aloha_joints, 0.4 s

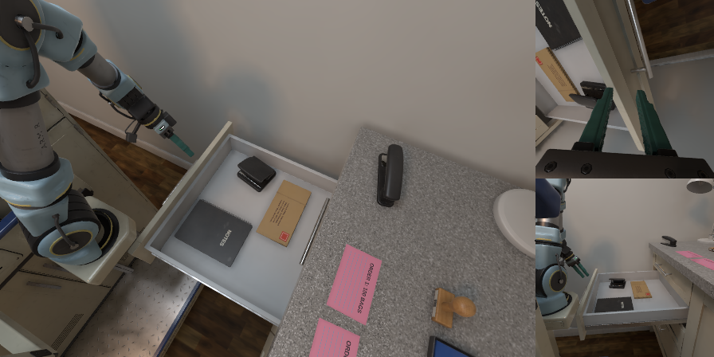R joints 21 19 38 139 118 -48 -88, 512 -169 136, 11 -47 -87, 43 82 -39, 33. Torso joints 473. Camera 194 -589 805, 45 18 -87, 44 -89 4
[0.365, 0.332, 0.666, 2.427, 2.066, -0.831, -1.543, 0.41, 0.473]

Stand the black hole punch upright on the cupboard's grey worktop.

[0.585, 0.207, 0.624, 2.450, 2.132, -0.525, -1.607, 0.41, 0.473]
